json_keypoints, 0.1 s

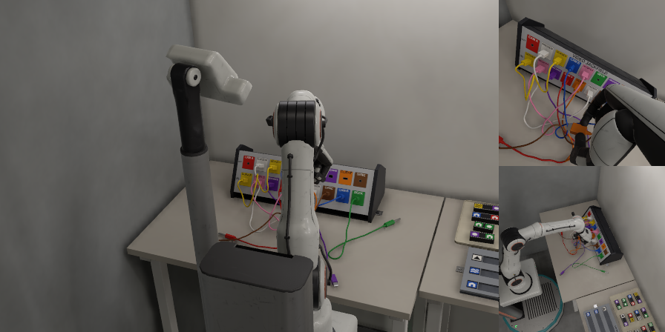R 574 181 155, -39 16 -91, 91 -9 -41, 6, tips 25 47 154, 26 83 157, 9 64 89, -14 61 79, -31 59 72. Base. Camera -949 -362 1178, 79 36 -50, 38 -92 -7
{"arm": {"points": [620.7, 162.0, 263.7, 562.2, 182.4, 160.1, 585.5, 180.0, 149.7], "thumb": [24.7, 46.7, 154.1], "index": [25.5, 82.8, 156.7], "middle": [9.2, 64.3, 88.5], "ring": [-14.1, 61.1, 79.1], "little": [-31.2, 59.4, 71.6]}, "base": [0.0, 0.0, 0.000]}

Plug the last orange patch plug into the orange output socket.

{"arm": {"points": [644.9, 133.0, 269.7, 592.2, 154.4, 163.6, 608.6, 146.2, 155.6], "thumb": [26.6, 62.3, 147.9], "index": [28.5, 67.7, 148.6], "middle": [9.2, 64.4, 88.5], "ring": [-14.3, 61.5, 78.9], "little": [-30.4, 59.1, 72.2]}, "base": [0.1, 0.2, 0.000]}
